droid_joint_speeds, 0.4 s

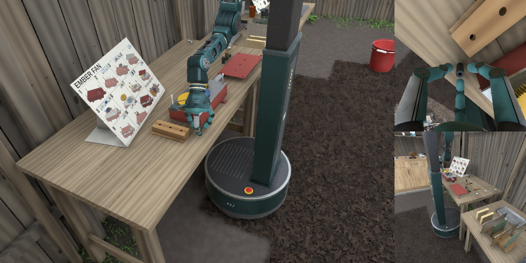R joints -89 15 69 18 -47 151, 64 447 857, 0 0 -100, 34 -94 0, 34, tips 0 -25 153, 22 13 153, -21 12 152. Torso joints 835. Base. Camera -361 1184 1543, 39 -66 -64, -88 -46 -6

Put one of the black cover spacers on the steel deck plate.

[0.00, 0.00, 0.00, 0.00, 0.00, 0.00, 0.84, 0.000, 0.016, 0.000, -0.014, -0.007, 0.000, 0.011, -0.005, 0.000, 0.000, 0.000, 0.000, 0.000]
